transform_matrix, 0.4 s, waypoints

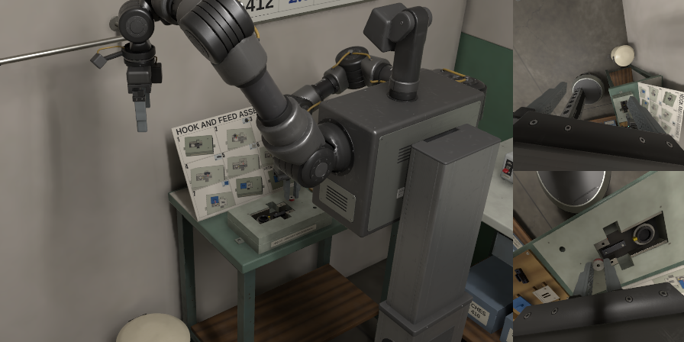R 445 -23 92, 0 0 -100, 25 97 0, 20. L 344 495 548, 0 0 -100, 86 -51 0, 110. Base. Camera -824 1043 1169, 69 -51 -52, -58 -81 2
right matrix: -0.967 0.254 -0.001 0.445 0.254 0.967 0.002 -0.023 0.001 0.001 -1.000 0.092; gripper: 0.020
left matrix: 0.506 0.862 -0.004 0.344 0.862 -0.506 0.001 0.495 -0.001 -0.004 -1.000 0.548; gripper: 0.110
base: 0.000 0.000 0.000

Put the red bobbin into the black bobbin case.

right matrix: -0.978 0.210 0.004 0.447 0.210 0.978 0.005 0.066 -0.003 0.006 -1.000 0.094; gripper: 0.017
left matrix: 0.506 0.862 -0.004 0.344 0.862 -0.506 0.000 0.495 -0.002 -0.003 -1.000 0.548
